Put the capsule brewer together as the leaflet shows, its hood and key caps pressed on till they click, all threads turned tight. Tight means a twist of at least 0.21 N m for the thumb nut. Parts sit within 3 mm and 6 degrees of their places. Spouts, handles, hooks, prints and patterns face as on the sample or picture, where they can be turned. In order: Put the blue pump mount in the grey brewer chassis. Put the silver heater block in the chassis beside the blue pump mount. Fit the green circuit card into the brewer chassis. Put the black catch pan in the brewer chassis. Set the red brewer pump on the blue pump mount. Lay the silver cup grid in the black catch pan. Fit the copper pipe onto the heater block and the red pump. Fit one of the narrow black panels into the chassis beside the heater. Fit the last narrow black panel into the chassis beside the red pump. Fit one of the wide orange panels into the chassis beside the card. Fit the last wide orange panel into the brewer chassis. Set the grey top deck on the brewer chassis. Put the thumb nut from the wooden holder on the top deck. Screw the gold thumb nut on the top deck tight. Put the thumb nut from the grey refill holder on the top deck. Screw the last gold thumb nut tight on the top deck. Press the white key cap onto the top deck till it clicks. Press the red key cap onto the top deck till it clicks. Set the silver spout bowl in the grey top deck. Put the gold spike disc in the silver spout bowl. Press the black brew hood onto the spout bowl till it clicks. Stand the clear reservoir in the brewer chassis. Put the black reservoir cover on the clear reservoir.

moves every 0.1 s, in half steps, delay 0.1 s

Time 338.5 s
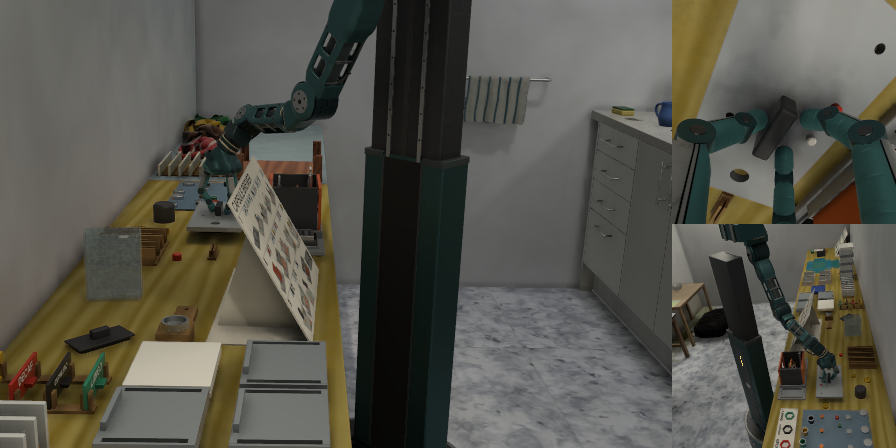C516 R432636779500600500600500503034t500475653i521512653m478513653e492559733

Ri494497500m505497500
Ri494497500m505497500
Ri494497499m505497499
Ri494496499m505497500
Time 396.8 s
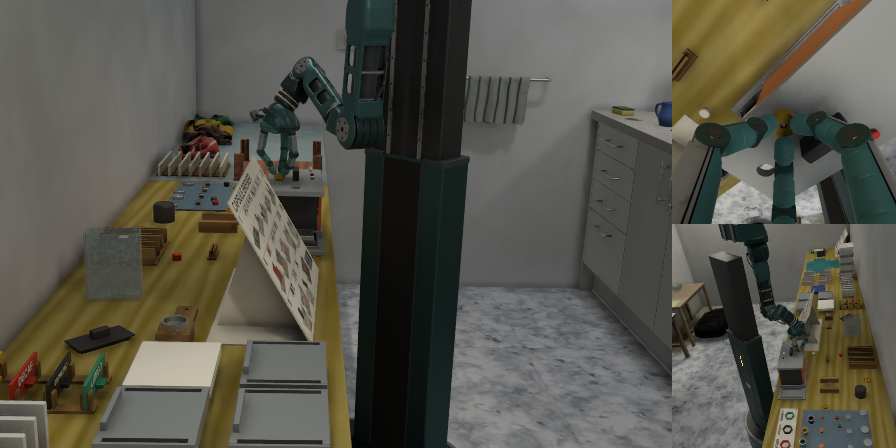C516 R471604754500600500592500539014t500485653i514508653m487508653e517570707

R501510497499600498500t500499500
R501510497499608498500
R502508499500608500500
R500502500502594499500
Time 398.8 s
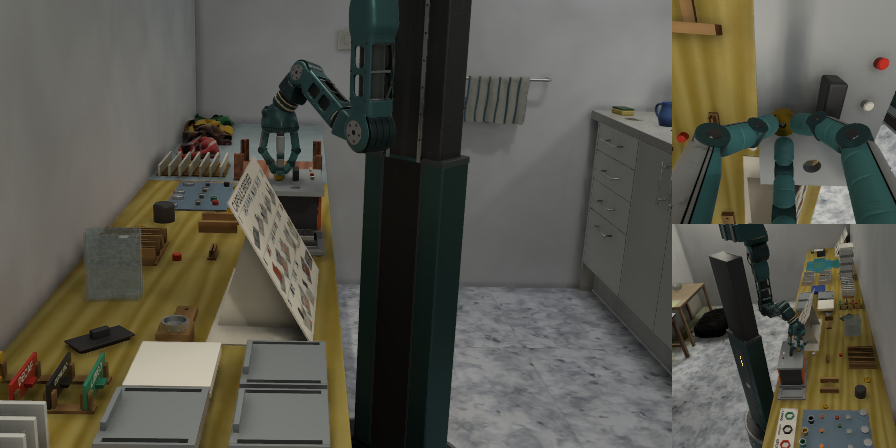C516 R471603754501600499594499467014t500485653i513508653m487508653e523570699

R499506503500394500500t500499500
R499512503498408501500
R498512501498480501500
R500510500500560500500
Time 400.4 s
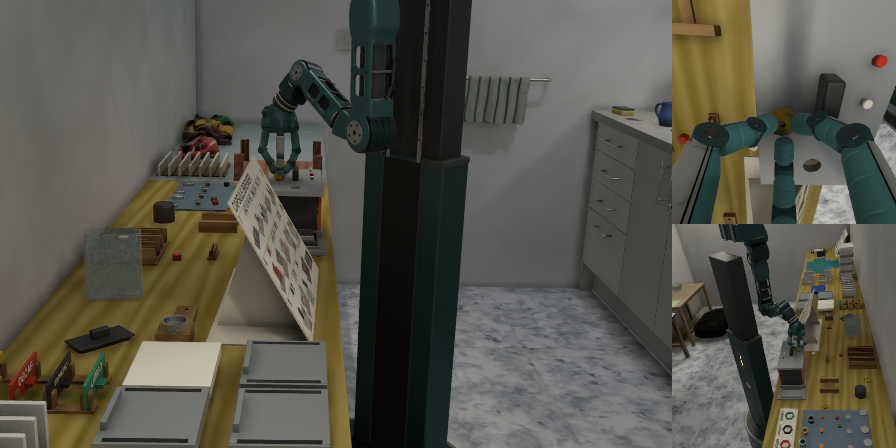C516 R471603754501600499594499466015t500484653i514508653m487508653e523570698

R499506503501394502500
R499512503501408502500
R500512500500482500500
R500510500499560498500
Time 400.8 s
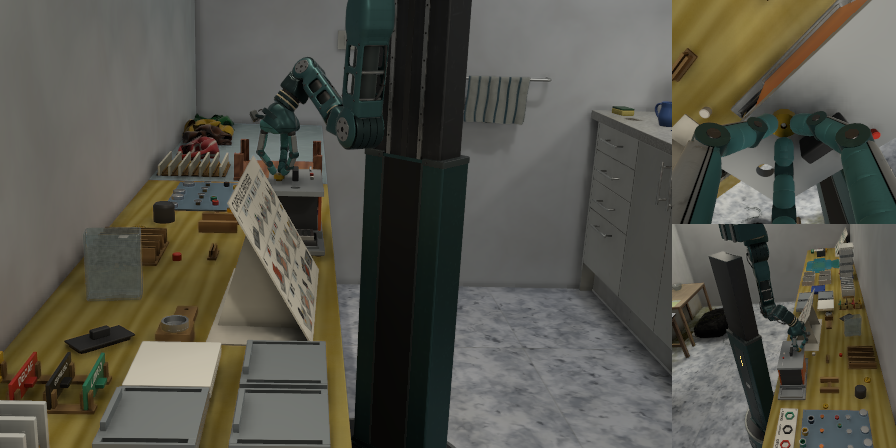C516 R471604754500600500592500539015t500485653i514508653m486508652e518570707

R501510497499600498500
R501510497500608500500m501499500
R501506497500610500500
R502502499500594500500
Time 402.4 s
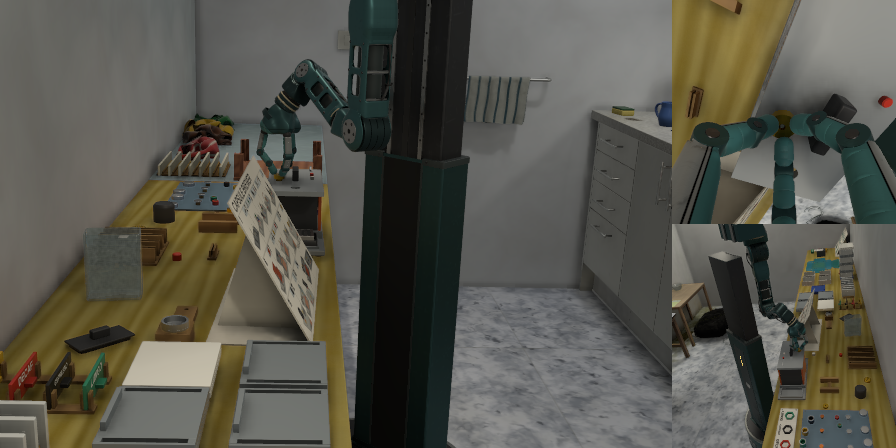C516 R471604754500600499599500484014t500485652i513508652m487508652e522570700

R498496501503522501500
R500490500501444502500
R501490502500404500500
R499496503502394499500
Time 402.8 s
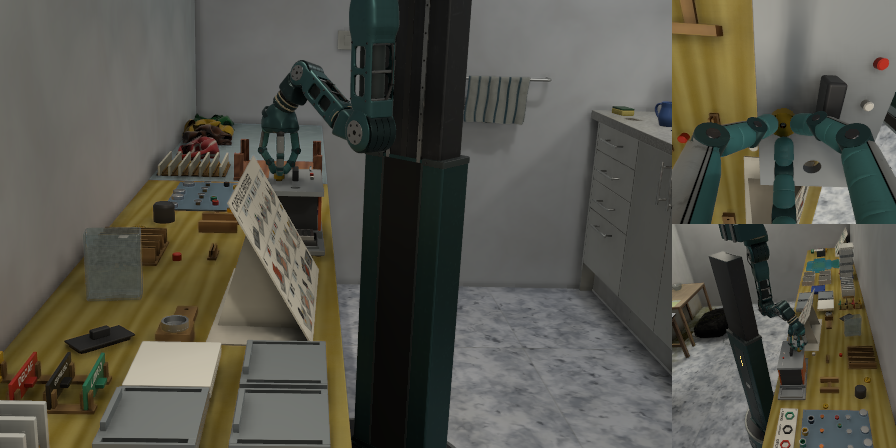C516 R471604754500600499594499466014t500484653i514508653m487508652e523570698

R499506503501394502500
R498512501501408502500
R500512500500482500500
R500510500499560498500
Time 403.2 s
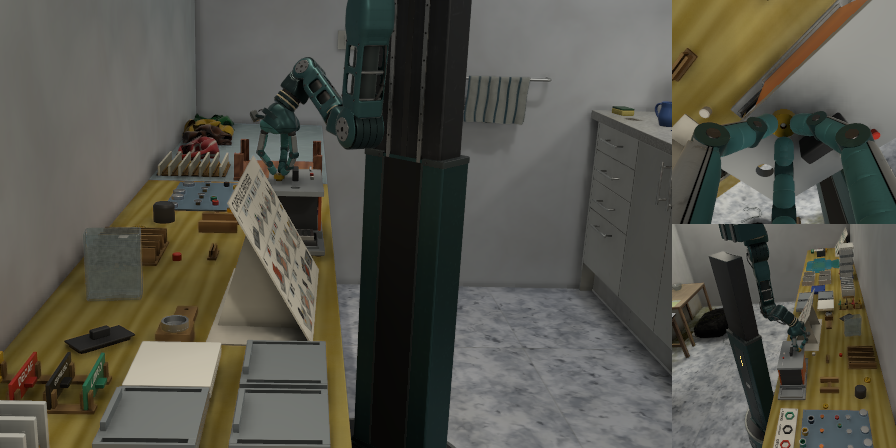C516 R471604754500600500592500539014t500485653i514508653m487508652e518570707

R501510497500600500500
R501510497500608500500
R500506500500610500500
R500504500500602500500
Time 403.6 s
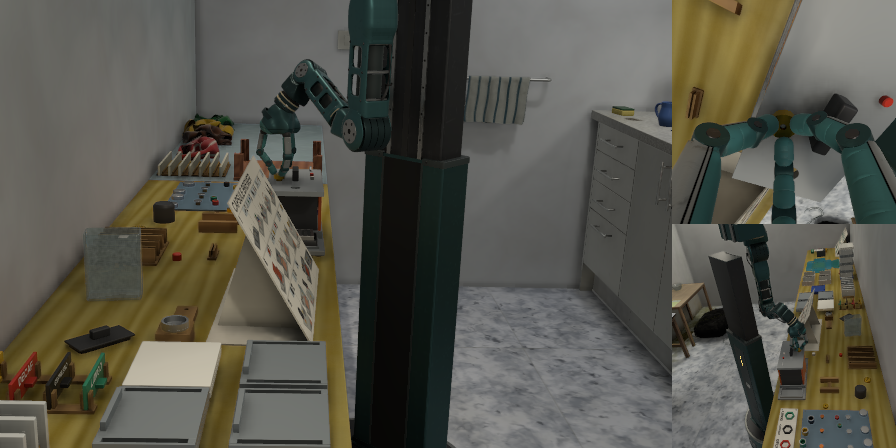C516 R471604754500600500599500484014t500485652i513508652m487508652e522570700

R501502502501566502500
hold
R500502500502506499500
hold
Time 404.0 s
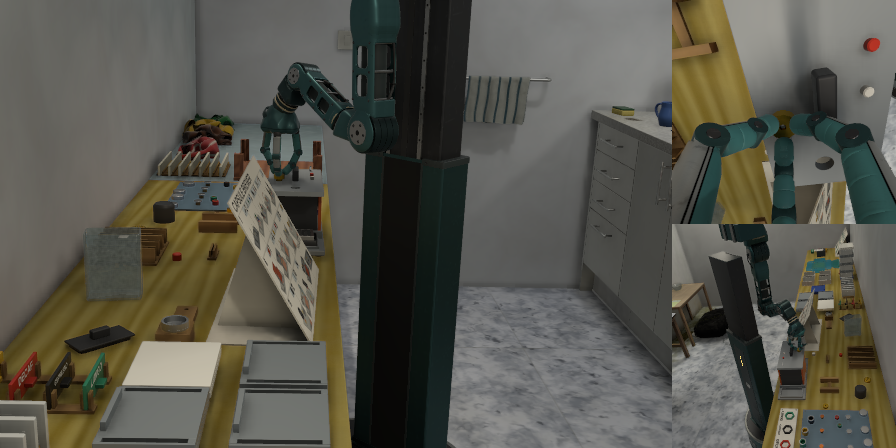C516 R471604754499600499580500440014t500485652i513508652m486508652e525569696

hold
R500496500500460500500t500498500
R500490500500416500500
R499490503501396502500t500499500
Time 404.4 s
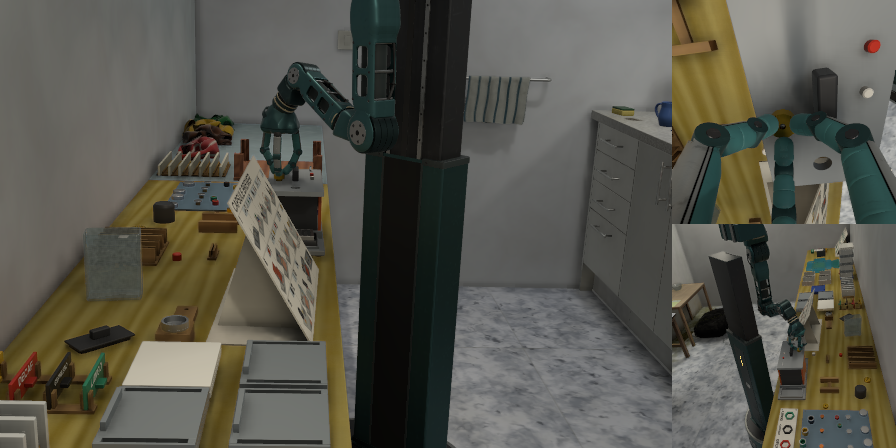C516 R471604754501600499586499449014t500485652i513508653m487508652e524569697

R499496503501394502500t500501500
R499506503500394500500
R499512503500408500500
R498512501500482500500
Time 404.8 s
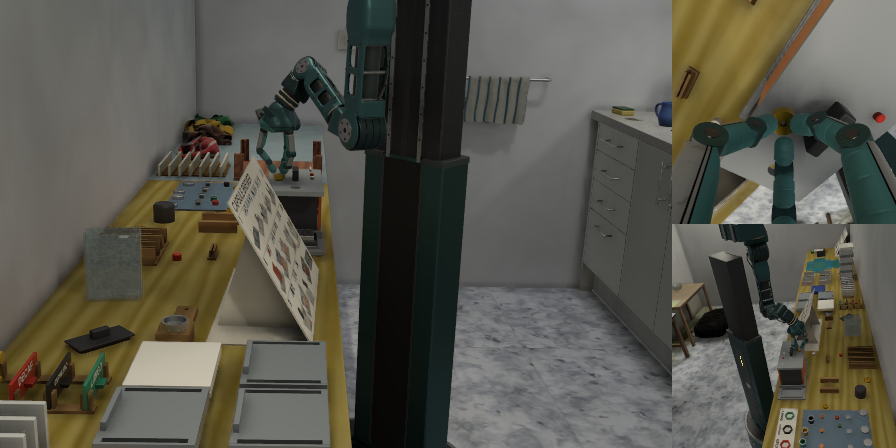C516 R471604754500600500597500524014t500484652i513508653m487508652e519570705

R500510500500560500500
R501510497500600500500
R499510498500608500500
R499506498500610500500t500499501
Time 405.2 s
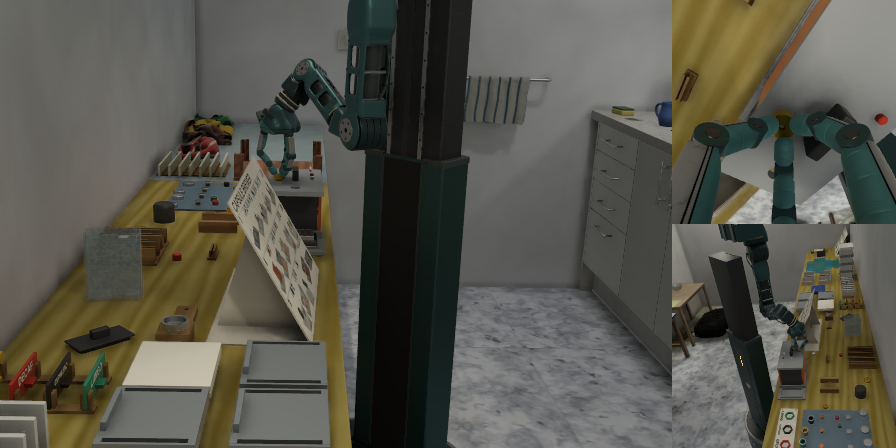C516 R471604754500600500600500503013t500486652i513508652m487508652e520570702

R500504500500602500500
R499502503503566501500
Rt500498501
hold
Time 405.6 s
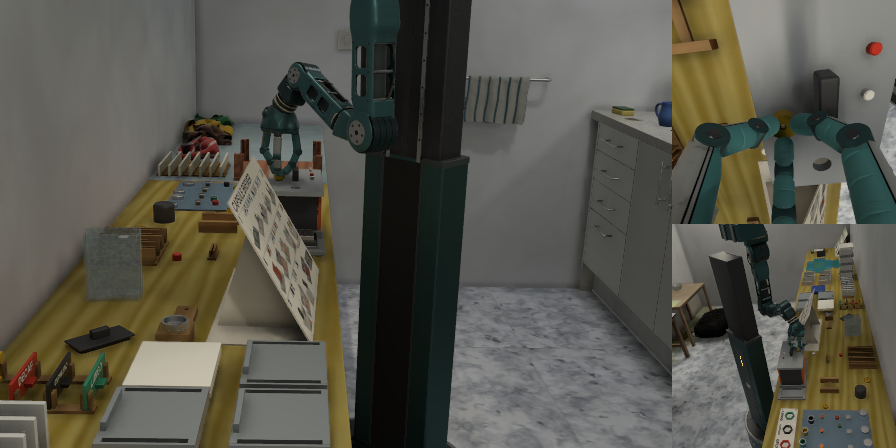C516 R471604754500600499581500441014t500486652i514508652m487508652e525569697

Rt500498501
R500502500500496500500t500495501i502501500m498501500
R500496500500464500500t500488501i508505500m492505500
R500490500500428500500t500483501i512507500m489507500
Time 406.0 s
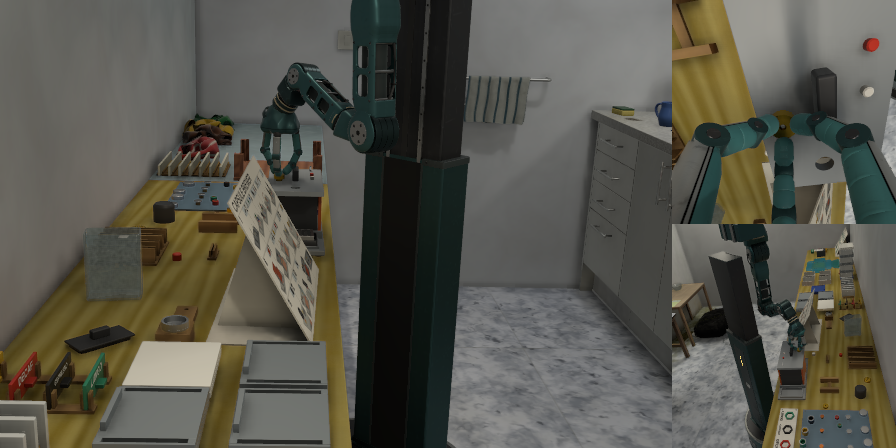C516 R471604754500600500581500441014t500485652i514508652m486508652e525569696

R499490503500410500500t500488500m492505500
R499496503500406500500t500498499i504502500m496502500
R498500501500406500500
R500500500501412502500t500503500
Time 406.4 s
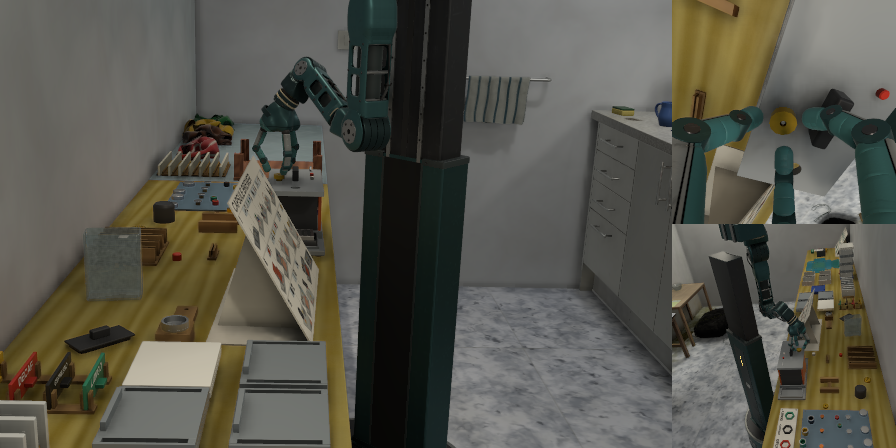C516 R471603754501600500600499497040t500470653i524514652m477513652e520570702

R501508502501444502500
R500516500t500501500
R500518500
R502516499t500503500i498499500m502499500
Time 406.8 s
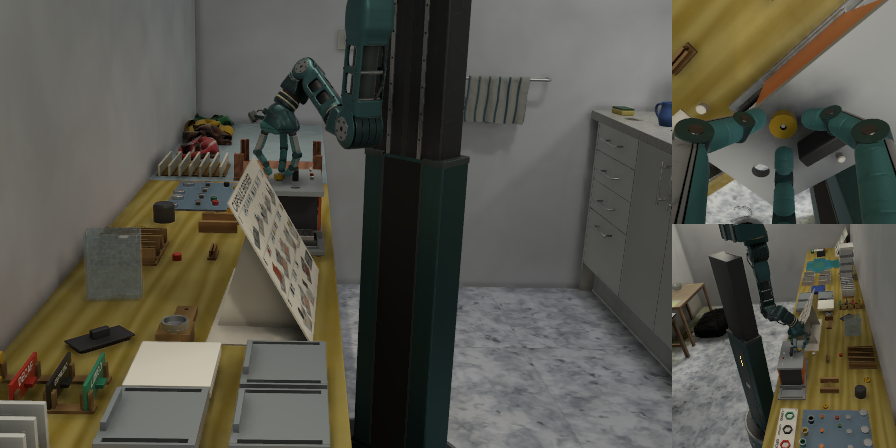C516 R471605754500600500592500539037t500473653i523514652m477513652e518570707

R500510500t500505500i496498500m504498500
Rt500505500i496498500
Rt500505500i496498500m504498500
Rt500505500i496498500m504498500
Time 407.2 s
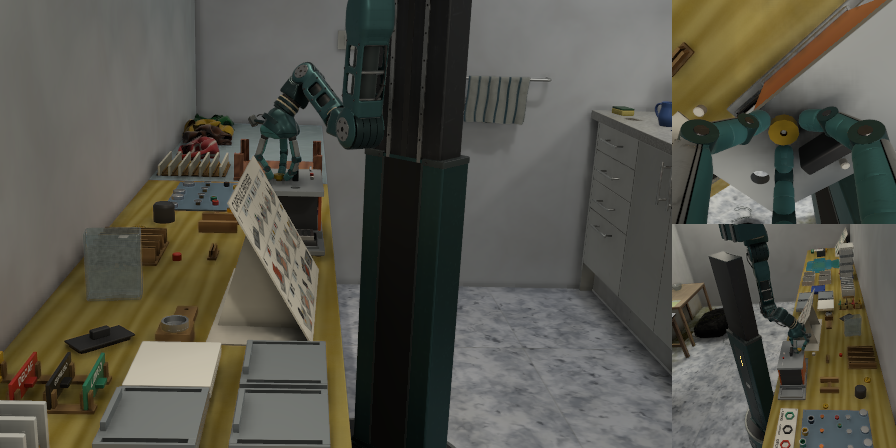C516 R471607754500600500592500538030t500478653i521512652m480512652e518570706

Rt500500499i496498500m504498500
Rt500499499i498499500m504497500
Rt500513495i486492493m513492493
Rt500525488i474485482m526485482
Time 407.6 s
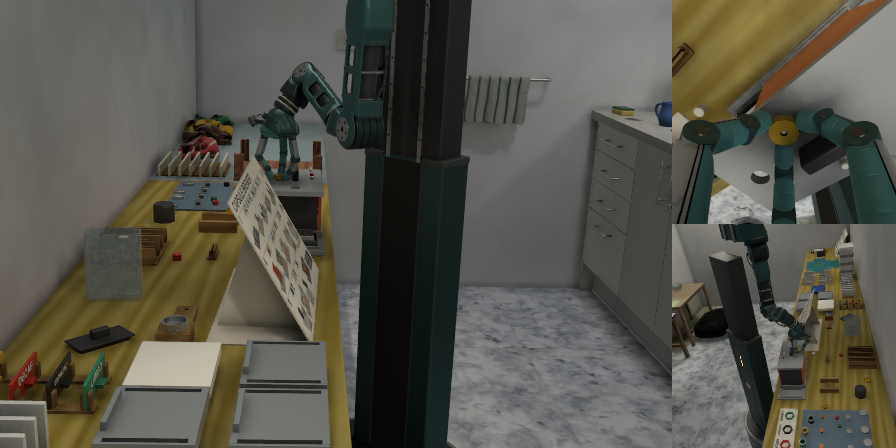C516 R471607754500600500592500538025t500478652i518511653m483510653e518570706

R500500500t500532481i465479471m534480471
R500500500500502500500m533480472
R500498500500518500500t500530482i466480473m533481473
R500498500500536500500
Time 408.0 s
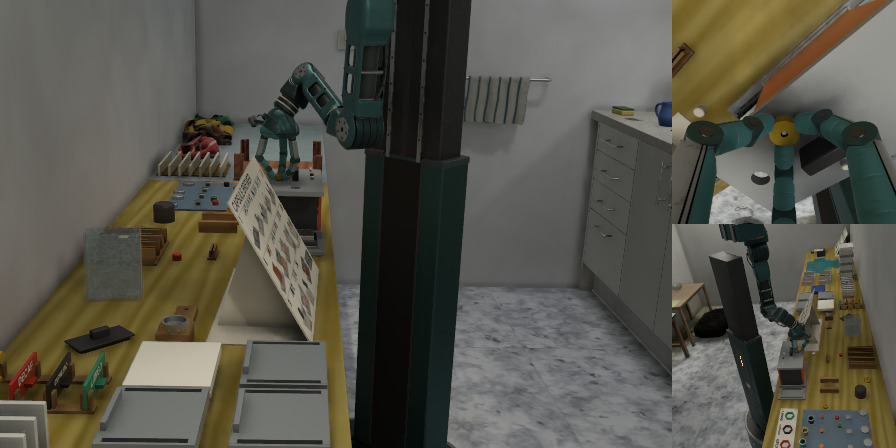C516 R471607754500600500593500537021t500482652i516510651m484509651e518570706

R500498500500544500500
R500498500500546500500
R500498500500546500500
R500498500500542500500
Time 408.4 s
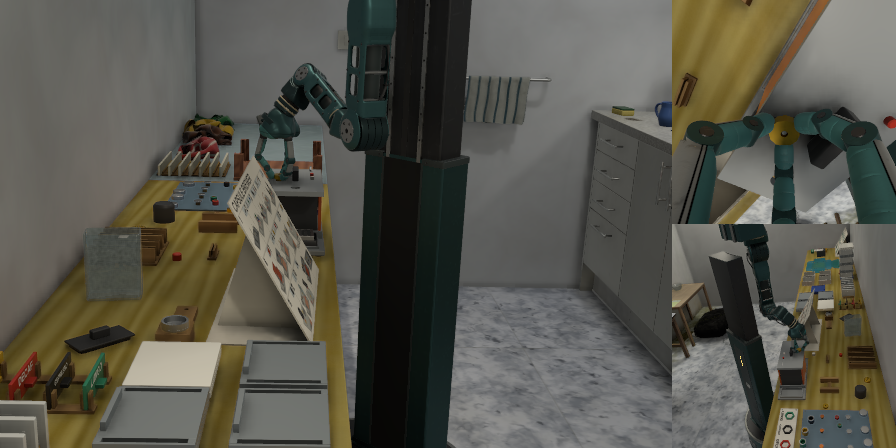C516 R471607754500600500600500506021t500481652i517510652m484509652e520570702

R501498502500526500500
hold
R503498501502502499500
hold
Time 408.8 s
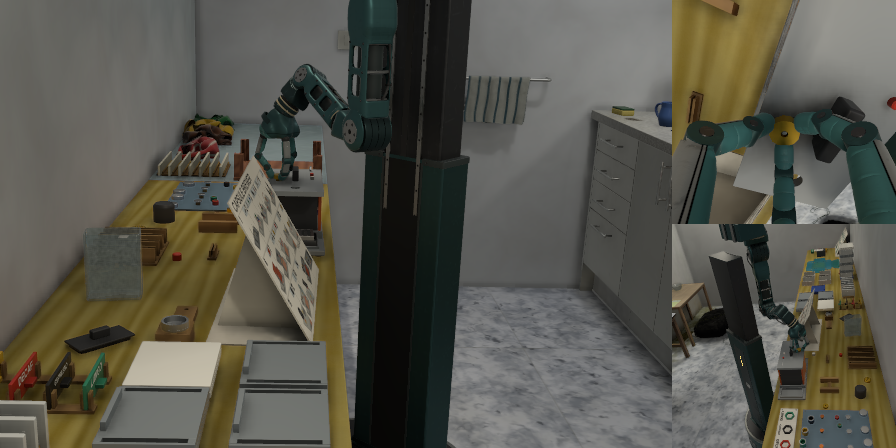C516 R471607754500600500599500490021t500482652i517510652m484509652e522570700

hold
Rt500523488i473484482m526484482
Rt500508496i490494495m510494495
Rt500499500i501500500m499500500
Rt500499500
Rt500499500i501501500m499501500
Rt500498500i502501500
Rt500496500i505503500m497502500
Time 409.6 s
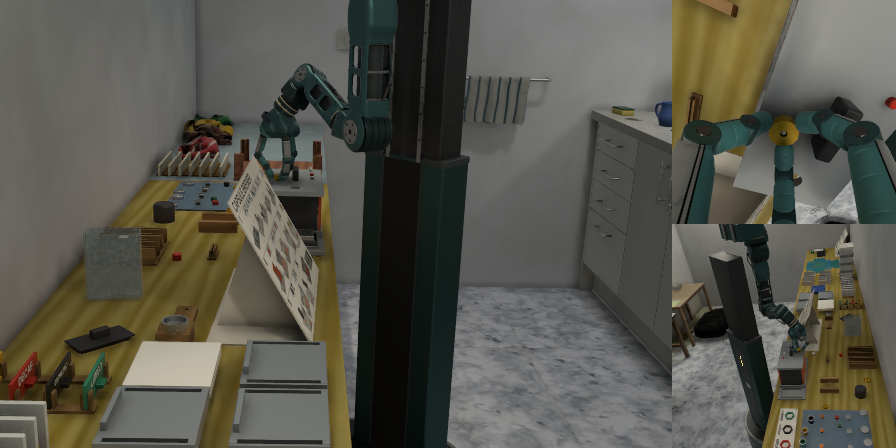C516 R471607754500600500599500490025t500479652i518510652m481511652e522570699

Rt500495500i506504500m496502500
R502500499i507504501m496502500
Ri508504501
R504500501498496501500i508505501
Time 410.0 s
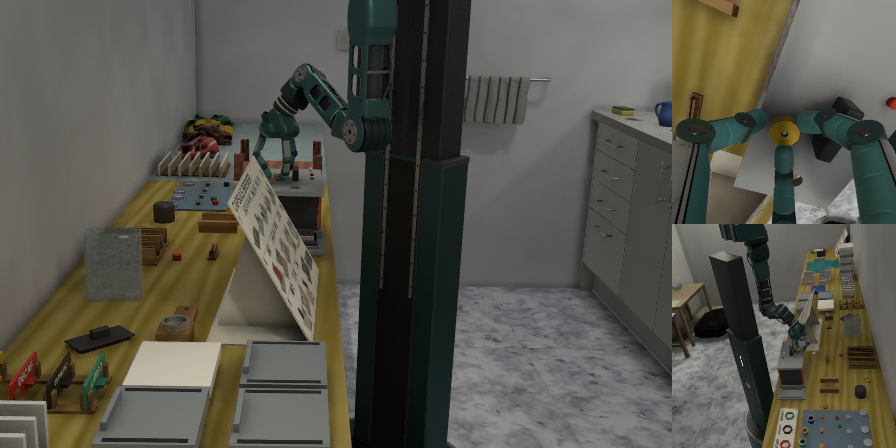C516 R470607754500600500599500490033t500474652i519511651m478513652e522570699

R504500501498474501500i508505502
R504502501500448500500i508505502
R503502501500436500500
R500500500500438500500t500503500i499500500m502499500
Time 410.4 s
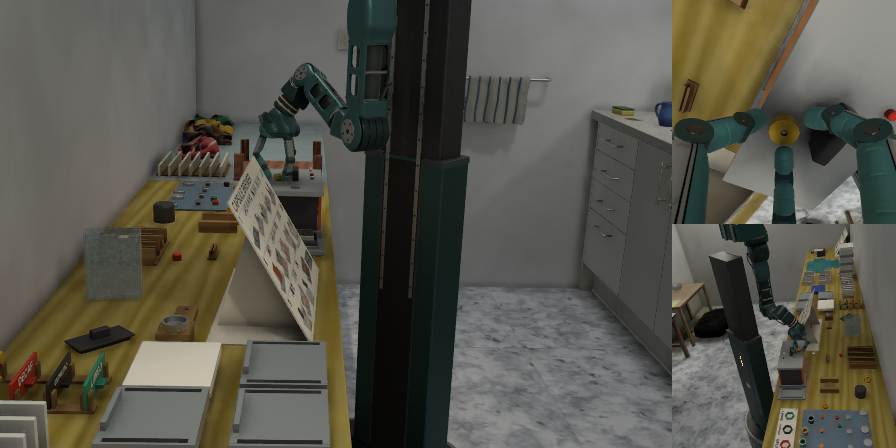C516 R471607754500600500600500509039t500473652i526515653m477513652e520570702

R497498499498460501500t500505500i495497500m504498500
hold
R500500500t500505500i495497500m504498500
Rt500505500i495497500m504498500
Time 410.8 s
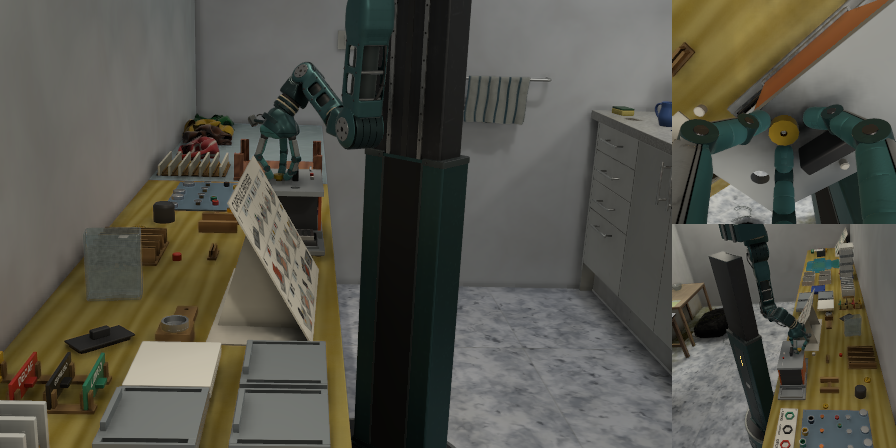C516 R471607754500600500592500538032t500478652i524514653m480512652e518570706

Rt500502500i495497500m504498500
Rt500499500i495497500m504497500
Ri495497500m501500500
Rt500502499i498499499m502499499
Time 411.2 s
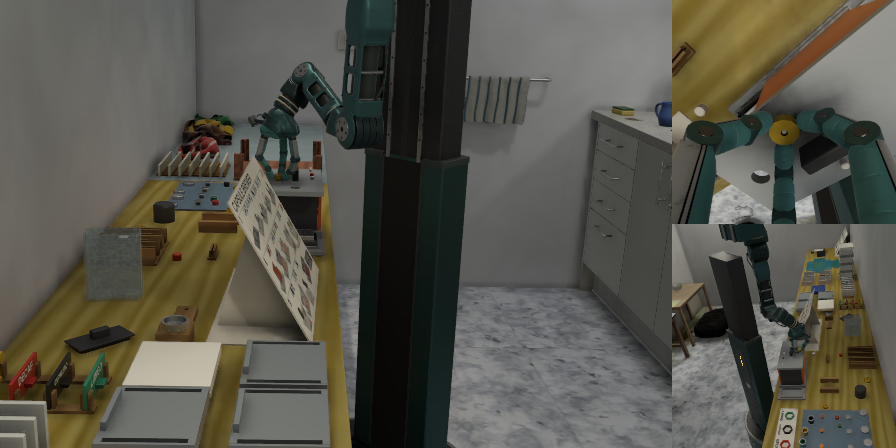C516 R471607754500600500592500538025t500479653i519511653m483510653e518570706

Rt500514494i485491492m515491492
Rt500523489i475486484m526485483
Rt500523488i474485482m527484481
R500500500502502499500t500523487i473484481m528483480
R500498500502518499500t500526485i470482478m531482477
R500498500500534500500t500528483i467481474m534480473
